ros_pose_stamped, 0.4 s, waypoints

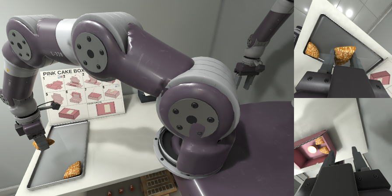R 414 -322 1068, 0 0 -100, -19 -98 0, 50. L 387 608 969, 3 3 -100, 90 43 4, 45. Base. Camera -102 312 1418, 82 -22 -53, -26 -97 -1
right_pose: {position: {x: 0.4143, y: -0.3218, z: 1.0676}, orientation: {x: -0.995, y: 0.097, z: 0.002, w: 0.002}}
right_gripper: {position: 0.0497}
left_pose: {position: {x: 0.3868, y: 0.6080, z: 0.9686}, orientation: {x: 0.536, y: 0.844, z: 0.020, w: 0.002}}
left_gripper: {position: 0.0447}
base: {forward: 0.0000, left: 0.0000, turn_left: 0.000}

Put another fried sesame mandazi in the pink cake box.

right_pose: {position: {x: 0.4145, y: -0.3215, z: 1.0676}, orientation: {x: -0.995, y: 0.097, z: 0.002, w: 0.002}}
left_pose: {position: {x: 0.3904, y: 0.5415, z: 0.9700}, orientation: {x: 0.582, y: 0.813, z: 0.024, w: -0.002}}
left_gripper: {position: 0.0445}
